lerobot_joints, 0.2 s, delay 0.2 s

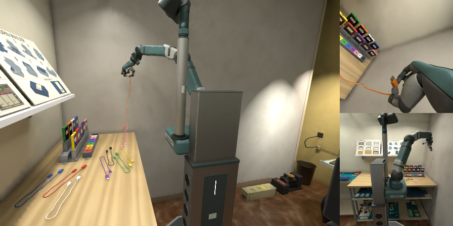R joints -40 18 66 51 -40, 547 399 502, 43 -15 -89, 32 95 0, 4, tips 18 34 106, 18 61 107, 6 45 63. Torso joints 650. Base. Camera -828 443 501, 94 -27 -20, -27 -96 3
{"j1.pos": -40.3, "j2.pos": 18.3, "j3.pos": 66.0, "j4.pos": 51.2, "j5.pos": -40.5, "grip.pos": 4, "thumb_x.pos": 17.5, "thumb_y.pos": 33.7, "thumb_z.pos": 106.2, "index_x.pos": 18.0, "index_y.pos": 60.7, "index_z.pos": 107.4, "middle_x.pos": 6.3, "middle_y.pos": 44.8, "middle_z.pos": 62.6, "t1.pos": 649.6, "forward.pos": 0.0, "left.pos": 0.0, "turn_left.pos": 0.0}

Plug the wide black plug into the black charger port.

{"j1.pos": -39.4, "j2.pos": 18.5, "j3.pos": 66.1, "j4.pos": 51.0, "j5.pos": -40.6, "grip.pos": 0, "thumb_x.pos": 18.1, "thumb_y.pos": 37.8, "thumb_z.pos": 104.6, "index_x.pos": 18.9, "index_y.pos": 57.2, "index_z.pos": 105.0, "middle_x.pos": 6.3, "middle_y.pos": 44.8, "middle_z.pos": 62.5, "t1.pos": 649.6, "forward.pos": 0.0, "left.pos": 0.0, "turn_left.pos": 0.0}
